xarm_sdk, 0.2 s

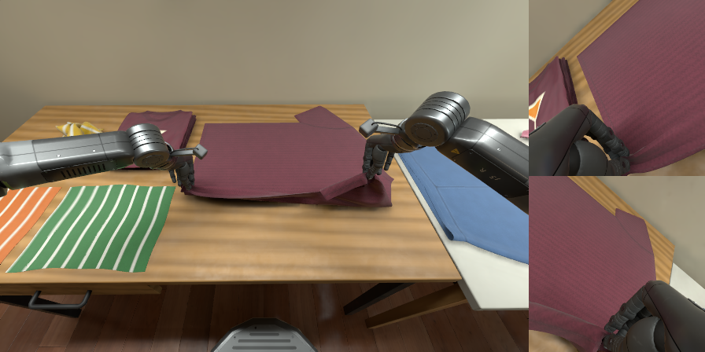R 501 -278 944, -18 0 -98, 98 -1 -18, 0, tips 16 37 125, 22 50 126, 3 47 125, -12 47 122, -28 49 110. L 525 227 863, -19 0 -98, -98 0 19, 0, tips 15 -38 125, 22 -51 126, 7 -50 125, -12 -47 122, -28 -49 110. Base. Head 0 46. Camera 122 0 1373, 65 0 -76, 0 -100 0
right.set_servo_cartesian([501.5, -278.3, 944.3, -169.5, -0.1, 89.6])
right.set_gripper_position(0)
right.move_thumb(15.6, 36.8, 124.8)
right.move_index(21.9, 50.1, 125.6)
right.move_middle(2.6, 47.4, 125.0)
right.move_ring(-12.4, 47.1, 121.9)
right.move_little(-28.0, 49.4, 109.6)
left.set_servo_cartesian([524.7, 226.5, 863.3, 169.3, 0.1, -90.2])
left.set_gripper_position(0)
left.move_thumb(15.5, -37.6, 124.8)
left.move_index(21.6, -50.6, 125.8)
left.move_middle(7.0, -49.9, 125.3)
left.move_ring(-12.4, -47.0, 121.9)
left.move_little(-27.6, -49.0, 109.6)
base.move(0.0, 0.0, 0.0)
head.move(0.0, 45.8)

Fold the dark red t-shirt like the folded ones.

right.set_servo_cartesian([533.9, -278.6, 946.5, -167.9, 0.0, 89.6])
right.move_thumb(20.5, 76.1, 103.7)
right.move_index(17.8, 26.4, 113.3)
right.move_middle(4.6, 38.7, 119.8)
right.move_ring(-12.4, 47.2, 122.0)
left.set_servo_cartesian([535.6, 226.2, 864.0, 167.8, 0.0, -90.2])
left.move_thumb(19.9, -76.7, 104.1)
left.move_index(18.4, -28.2, 114.7)
left.move_middle(5.1, -39.4, 119.2)
left.move_ring(-12.4, -46.9, 121.9)
left.move_little(-27.5, -49.0, 109.6)
